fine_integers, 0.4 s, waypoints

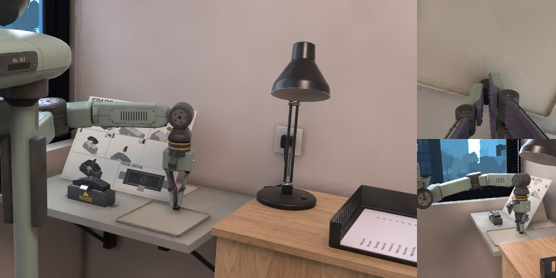R 662 -288 838, 0 0 -100, -3 100 0, 5. Camera -806 -669 1347, 96 20 -21, 21 -98 6
66245,-28797,83789,511,-31400,-56,490

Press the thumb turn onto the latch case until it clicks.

66300,-25392,89309,506,-31401,-59,0
